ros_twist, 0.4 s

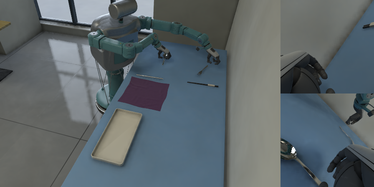R 437 216 26, 0 0 -100, 82 58 0, 14, tips 18 26 106, 17 68 107, 6 44 74. L 768 445 42, 16 3 -99, -97 -17 -16, 14, tips 17 -27 106, 17 -67 108, 6 -44 74. Base. Camera 1535 -1012 1060, -57 50 -66, 66 75 0

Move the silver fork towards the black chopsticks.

right_twist: {linear: {x: 0.000, y: 0.000, z: 0.000}, angular: {x: 0.00, y: 0.00, z: 0.00}}
right_gripper: {position: 0.015}
right_thumb: {thumb_x: 0.000, thumb_y: 0.000, thumb_z: 0.000}
right_index: {index_x: 0.000, index_y: 0.000, index_z: 0.000}
right_middle: {middle_x: 0.000, middle_y: 0.000, middle_z: 0.000}
left_twist: {linear: {x: -0.066, y: -0.095, z: -0.034}, angular: {x: -0.06, y: 0.29, z: 0.04}}
left_gripper: {position: 0.014}
left_thumb: {thumb_x: 0.000, thumb_y: 0.000, thumb_z: 0.000}
left_index: {index_x: 0.000, index_y: 0.000, index_z: 0.000}
left_middle: {middle_x: 0.000, middle_y: 0.000, middle_z: 0.000}
cmd_vel: {linear: {x: 0.000, y: 0.000}, angular: {z: 0.000}}
